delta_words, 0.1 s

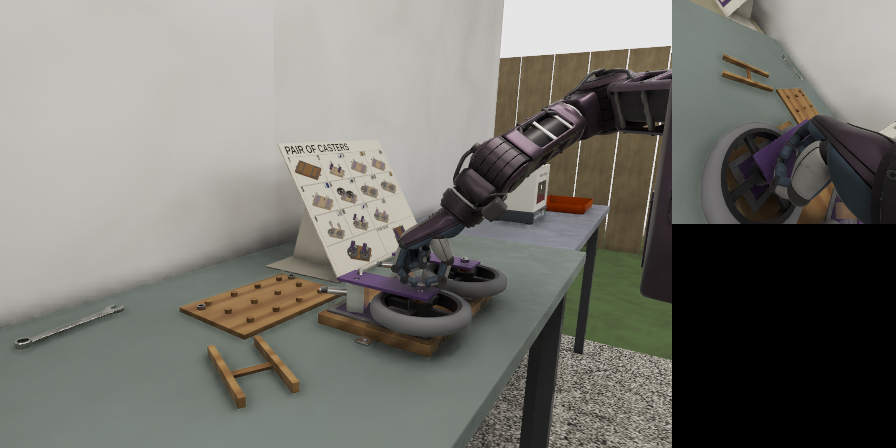R 123 228 641, 0 100 0, -97 0 24, 3, tips 14 27 90, 15 47 93, 5 37 53, -8 35 47, -18 35 43. Base. Camera 307, 0 21 98, 100 -1 0

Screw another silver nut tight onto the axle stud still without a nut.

R right 2 down 1 cw 27 close 3t501506497i501492495m500500500r500500500l500500500 B500500500
